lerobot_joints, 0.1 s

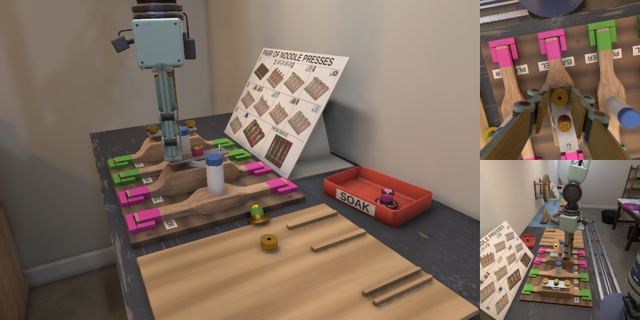R joints 4 32 136 -1 12 -166, 548 -34 100, 0 0 -100, 30 95 0, 35. Torso joints 146. Camera 398 -697 329, 38 85 -37, 90 -42 -3
{"j1.pos": 3.7, "j2.pos": 31.7, "j3.pos": 136.5, "j4.pos": -0.5, "j5.pos": 11.9, "j6.pos": -165.7, "grip.pos": 20, "t1.pos": 146.0}

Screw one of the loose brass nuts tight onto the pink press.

{"j1.pos": 3.7, "j2.pos": 31.7, "j3.pos": 136.5, "j4.pos": -0.5, "j5.pos": 11.9, "j6.pos": -165.2, "grip.pos": 9, "t1.pos": 146.0}
